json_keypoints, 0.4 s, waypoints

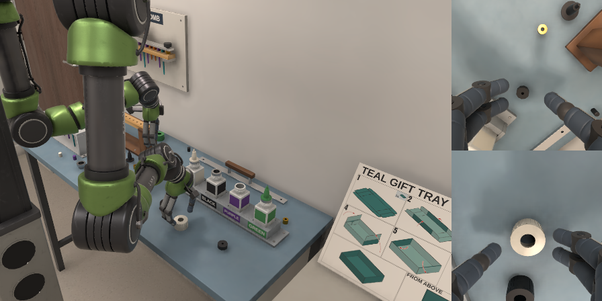R 333 -85 49, 0 0 -100, -100 3 0, 56, tips 0 -37 146, 12 37 147, -12 36 147. L 463 201 143, -2 1 -100, 79 61 -1, 38, tips 0 28 145, 12 -28 147, -12 -27 146. Base. Camera -260 -781 804, 65 57 -50, 67 -74 3
{"right": {"points": [332.8, -85.4, 168.8, 371.1, -86.4, 48.8, 294.8, -84.0, 48.7], "thumb": [0.0, -37.1, 145.8], "index": [11.5, 36.8, 146.6], "middle": [-11.5, 35.9, 147.0]}, "left": {"points": [465.0, 200.5, 263.4, 485.8, 219.0, 143.1, 439.4, 183.6, 143.8], "thumb": [0.0, 28.1, 145.1], "index": [11.5, -27.7, 146.7], "middle": [-11.5, -27.1, 146.2]}, "base": [0.0, 0.0, 0.000]}

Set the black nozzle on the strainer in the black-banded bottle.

{"right": {"points": [332.7, -85.4, 168.8, 371.4, -86.5, 48.9, 294.4, -84.1, 48.7], "thumb": [0.0, -37.4, 145.8], "index": [11.5, 36.9, 146.4], "middle": [-11.5, 36.2, 147.0]}, "left": {"points": [447.3, 336.5, 201.0, 462.9, 360.7, 81.0, 431.4, 312.1, 81.1], "thumb": [0.0, 28.2, 145.1], "index": [11.5, -27.5, 146.7], "middle": [-11.5, -26.6, 146.1]}, "base": [0.0, 0.1, 0.000]}
